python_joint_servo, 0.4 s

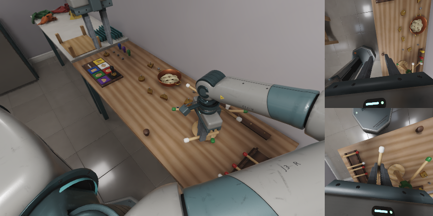R joints 104 48 -114 124 -90 74 118, 497 -236 222, 0 -1 -100, 69 72 -1, 11. L joints 128 41 -103 108 120 -94 136, 521 210 498, 0 0 -100, 95 -31 0, 44. Torso joints 760. Base. Camera 113 -325 803, 56 39 -74, 52 -85 -5
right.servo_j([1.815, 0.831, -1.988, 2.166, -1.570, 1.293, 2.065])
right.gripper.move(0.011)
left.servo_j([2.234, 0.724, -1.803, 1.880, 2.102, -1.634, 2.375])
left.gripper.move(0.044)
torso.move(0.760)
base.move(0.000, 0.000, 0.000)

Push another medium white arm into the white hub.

right.servo_j([1.795, 0.622, -1.923, 1.901, -1.468, 1.301, 1.555])
right.gripper.move(0.000)
left.servo_j([2.233, 0.726, -1.804, 1.887, 2.100, -1.629, 2.379])
torso.move(0.763)
